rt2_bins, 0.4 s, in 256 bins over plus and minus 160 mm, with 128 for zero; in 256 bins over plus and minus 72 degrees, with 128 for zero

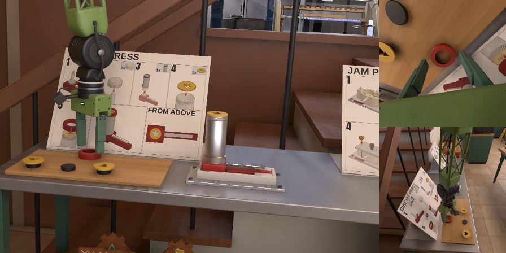R 741 156 37, 0 0 -100, -39 92 0, 72. Base. Camera 501 -1031 373, 39 90 -22, 92 -38 5

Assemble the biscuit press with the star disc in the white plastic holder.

0 128 128 114 128 128 128 143 128 128 128
